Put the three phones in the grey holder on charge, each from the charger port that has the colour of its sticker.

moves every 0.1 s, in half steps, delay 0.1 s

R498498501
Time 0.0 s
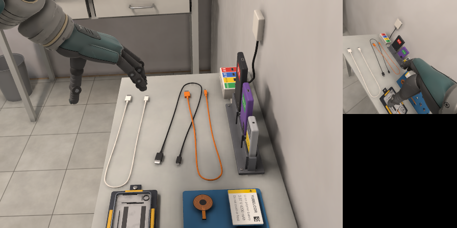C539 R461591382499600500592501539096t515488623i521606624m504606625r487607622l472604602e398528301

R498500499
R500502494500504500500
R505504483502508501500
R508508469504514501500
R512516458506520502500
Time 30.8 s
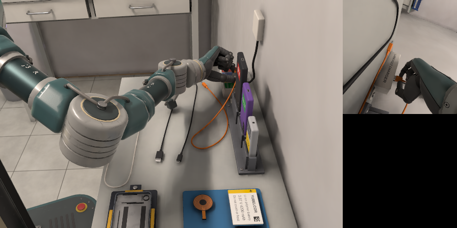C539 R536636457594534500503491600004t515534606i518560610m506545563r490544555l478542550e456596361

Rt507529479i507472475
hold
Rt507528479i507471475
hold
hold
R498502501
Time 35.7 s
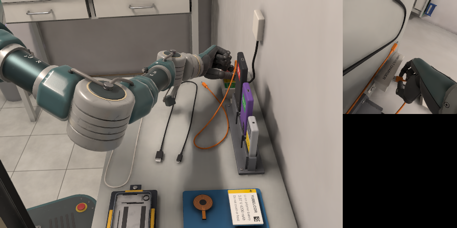C539 R535636457594532494504510599003t514535606i518560610m506545563r490543555l478542550e460590364

R496496501
R496492501
R498490501
Rt506524483i506473479m500500499r500501500
Rt506521486i505476483m500501498r500501499l500501499
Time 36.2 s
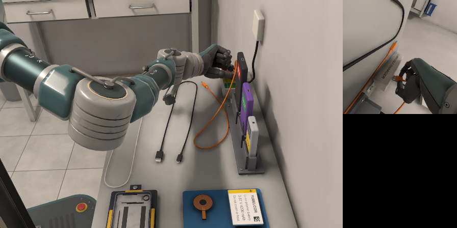C539 R535635457594533493503510599003t515535606i518560610m506545563r490543555l478542550e460589363

Rt505517489i504480486r500501498
R498498501t504513492i503483490r500501499
hold
Rm500499501r500500501l501499501
hold
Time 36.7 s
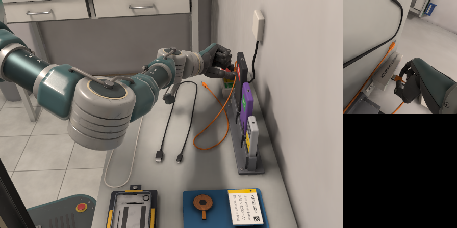C539 R535635457594533493504510599004t518533607i518559609m506546561r490544554l478543550e460589363

hold
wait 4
Rt500515491i503485490m500500501
hold
hold
hold
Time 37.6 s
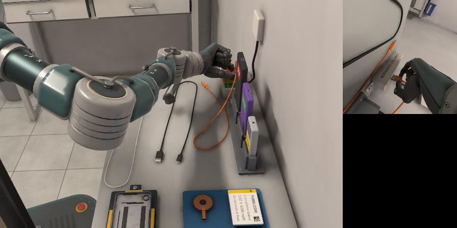C539 R535635457594533493504510599004t518533607i518559609m506545563r490544555l478542550e460589363

hold
R498498501502500499500
R498498501505500497500
R498498499505500497500
R498498499504502499500
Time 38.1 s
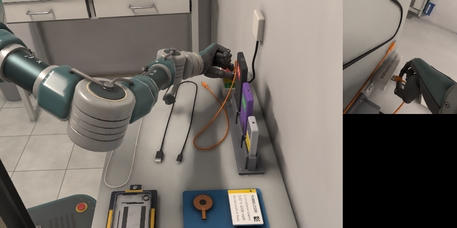C539 R535635457594532494504507600004t517533607i518559609m506545563r490544555l478542550e460590363

R498498501504500499500
R497498503502500499500
R498500501
R498502501
hold
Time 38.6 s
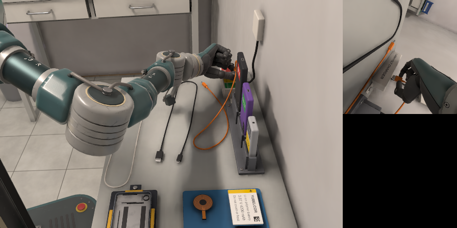C539 R535635457595532494504505600004t517533607i518559609m506545563r490544555l478542550e459591363

R498502501
R498504501
R498504501
R498506501
R498508499t501517489i504481487
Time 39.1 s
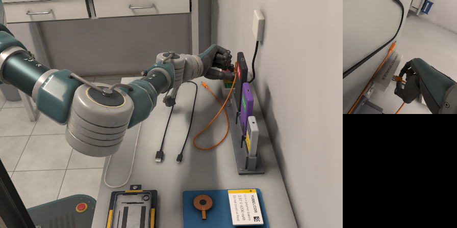C539 R535636457595532494504505600004t517533607i518559609m506545563r490544555l478542550e459592363

R498510499t502520487i504479485
R498512499t503523485i505476482
R498512499t505525483i506474479
Rt507527481i506472476
Rt507528480i506471475
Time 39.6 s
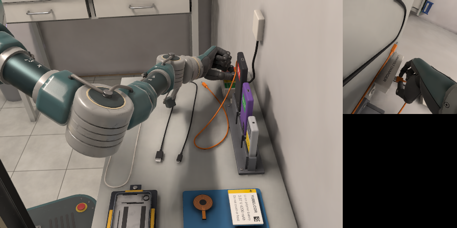C539 R535637457595531495504505600003t513534606i519560610m506545563r490544555l478542550e459593363

R499508498
hold
hold
R497508495508500500500
R497510495518500501500
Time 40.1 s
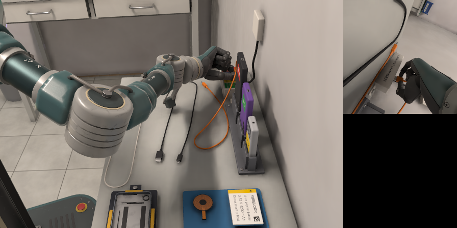C539 R535637457595531496504502600003t513535606i519560610m506545563r490544555l478542550e458594363

R498512493522500502500e482526489
R497516495520500503500e484524491
R499516496513502506500
R499516498
R498516499501500504500t510526481i507470473
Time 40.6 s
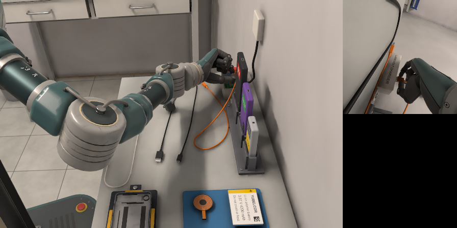C539 R535638456594534500505488599002t511536605i518561610m506545563r490544555l478542550e455598361

hold
hold
hold
R498504501t505515492i503482489
R498500501t500501500i500499500
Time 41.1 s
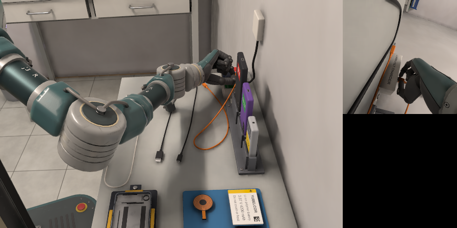C539 R535639456594535500504487599002t512535606i518561610m506545563r490544555l478542550e455598361

R498498501t500499500i500501500
Rt500498500i500502500
Rt500497500i500503500
R496496501t500497500i500504500
Rt502496500i499504499m500499504r500498504l500499503
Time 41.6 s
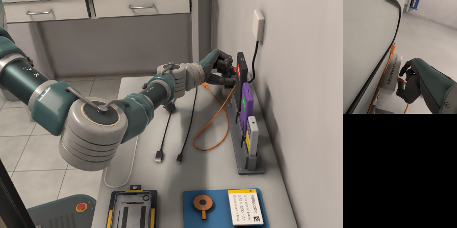C539 R535639456593536500504488599007t512533606i518563610m506545563r490544555l478542550e455598361

R498496501t504497500i499502498m500499506r500499503
R499492502496500499500t504498501m500500506r500498507l501498506
R499488502492500500500t504499500i500499499m500500506r500499503l500499503
R501480502487500503500m500500505r500499502
R501476502484500504500t501500500m500499504r500500502l500500502
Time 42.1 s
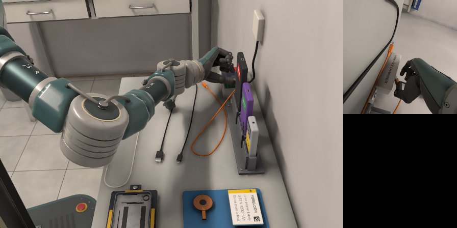C539 R535636456593536498504493600010t517530606i518565608m506544571r490541561l478540556e457594361

R499478502487500503500
R498486501491500502500m500500502
Rr500500502l501500502
hold
Rr500500502
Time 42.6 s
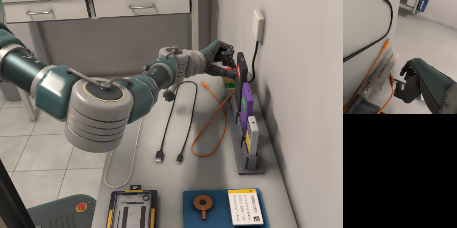C539 R535633456593537496504500600009t517530606i518565608m506544574r490541564l479540559e459589362

Rr500499501
Rr500499501
hold
hold
hold
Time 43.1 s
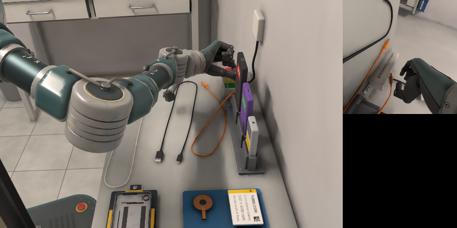C539 R535633456593537496504500600009t517530606i518565608m506544574r490540566l479540559e459589362

hold
hold
hold
hold
hold
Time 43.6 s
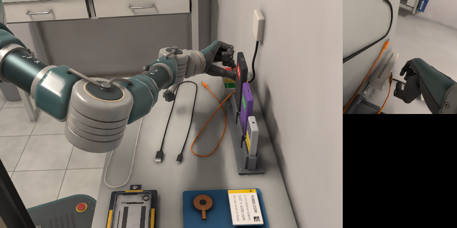C539 R535633456593537496504500600009t517530606i518565608m506544574r490540566l479540559e459589362

hold
R485488502503504503500t500494501i499505500
R472478503506512508500t499488502i498511500
R468476504513520514500t498484504i497516504
R470482504517528519500t497484510i498517512
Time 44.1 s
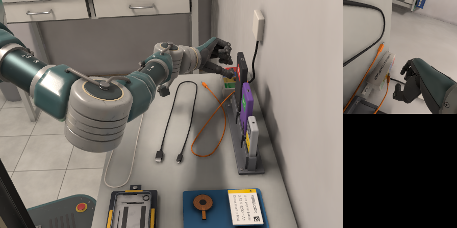C539 R531630456590543491513495599025t516519609i516575609m506544575r490540566l479540559e459588361

R474486503521532522500t499485514i499517516
R478488504523532523500t502483513i500514512
R481490501523534523500t503487507i500511505
R483492502521534522500t501493502
R485494500521532522500t498497500e511500520
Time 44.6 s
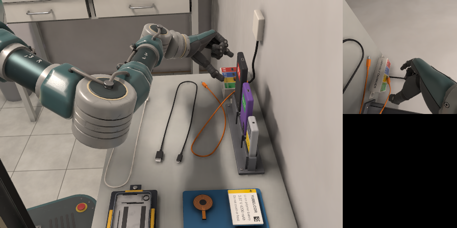C539 R525628456573564476544482588058t517497624i515598625m506544575r490540566l479540559e462590366

R487494501521532522500t498498500
R490494499521534522500
R492496500523534523500
R494498500523532523500
R494500498521532522500
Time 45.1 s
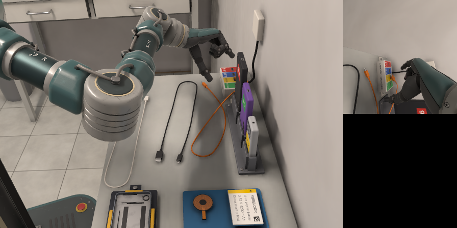C539 R522628455549583473572479566061t515495624i515598625m506544575r490540566l479540559e464591371

R497500497521532522500
R499500498521534522500
R501502496521534522500
R503504497521532520500e505502512
R505504495521532520500
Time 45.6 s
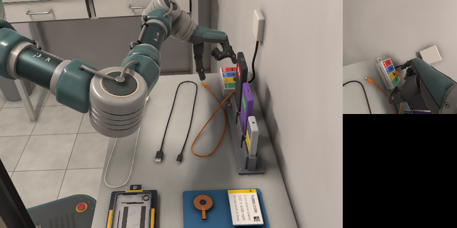C539 R522630454523595480592486537061t515495624i515598625m506544575r490540566l479540559e466593375

R509502496523532523500
R514506495521532522500
R520508495517528519500
R524508496513518512500
R525508499507510506500
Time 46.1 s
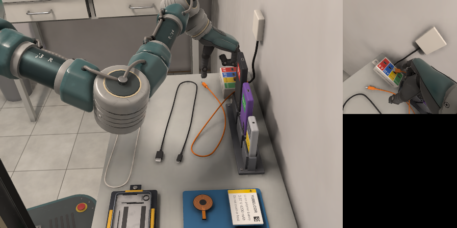C539 R526632454502600494599499510061t515495624i515598625m506544575r490540566l479540559e467594378

R517506498
hold
hold
hold
R499504502
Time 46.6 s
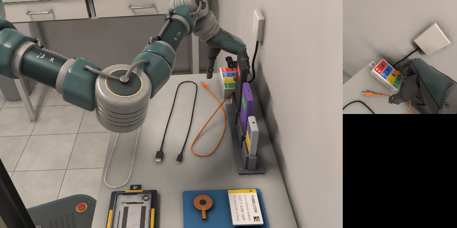C539 R528633453500600494600500509061t515495624i515598625m506544575r490540566l479540559e467594379

R499510504
R499514504
R498516501
R498514501
R498508501
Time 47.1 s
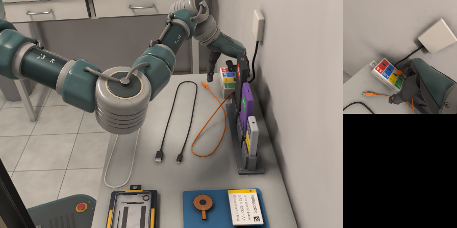C539 R529636454501600494600500509061t515495624i515598625m506544575r490540566l479540559e466596379

R498504501
hold
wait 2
Rt500507500i500493500
Rt500510498i500487493
Rt500513492i500486490
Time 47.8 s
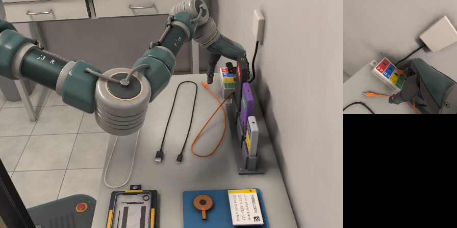C539 R529637454501600494600500509055t515499624i515594625m506544575r490540566l479540559e466596379

Rt500513484i501488483
Rt501511485i502490488
Rt501510489i502490493
R497500503t501512496i501490499
R497502503t501508499i501495500
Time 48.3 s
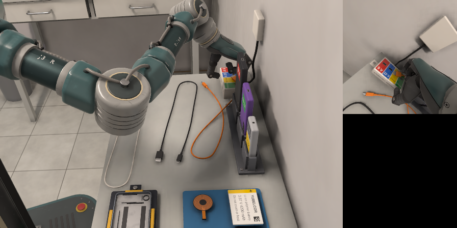C539 R529637454501600494600500509026t516518607i517574608m506544575r490540566l479540559e466596380

R498506501t500503500i500496500
R498508501i500498500
R498508501t500499500
R497508503t500503500
R499508504t500502499i500497499m500500499
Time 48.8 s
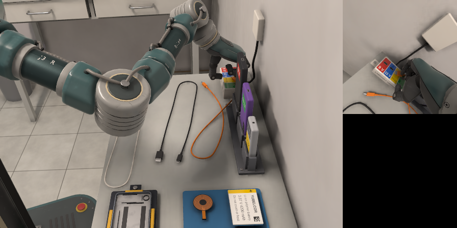C539 R529639454500600494600500509018t517523607i517568608m506544575r490540566l479540559e466597380

R499508502t501509497i502490496m500500497r500500498l500500498
R498506501t500501499i500498499m499500500r499500500l500499500
R498506501i499503501m500500501r500500501
Ri499507503
Rt500499501i498507503l500500501
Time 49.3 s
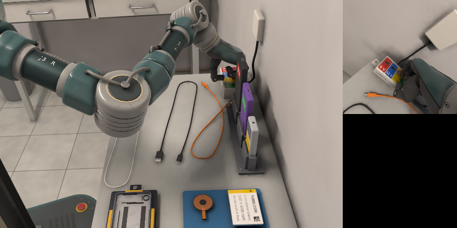C539 R529641454501600494600500509012t517527605i518564606m506544574r490540566l479539559e466598380

Ri499506503
Ri499506503
hold
R498500501500500500500i499505503
R498500501i499504503
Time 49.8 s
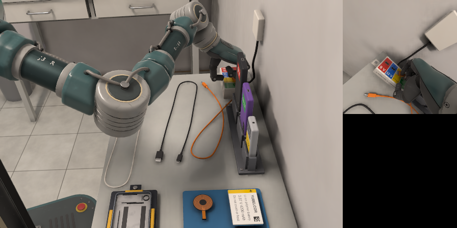C539 R529640454501600495600499509014t517527606i517568607m506544574r490540566l478539560e466598380

Ri499503503
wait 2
Ri499501502
hold
Ri500500501
R498502499
R501498498i500500501
R506498500502506499500i500499500
